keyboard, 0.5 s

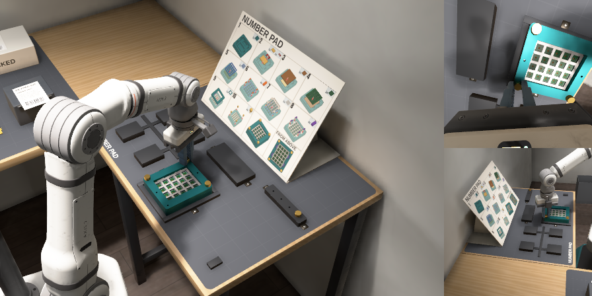R -93 940 955, 0 100 0, -58 0 -82, 14. Camera 985, 0 69 73, 100 0 0

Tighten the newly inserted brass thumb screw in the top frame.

> e6 x7
